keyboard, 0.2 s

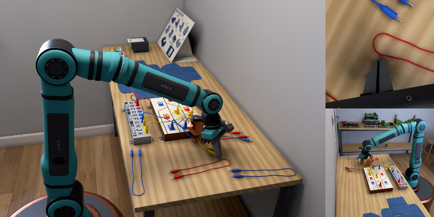R 228 787 985, 23 96 -18, -60 0 -80, 2. Camera 1604, 0 51 86, 100 -1 0

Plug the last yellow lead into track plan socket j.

> a5 s8 x2
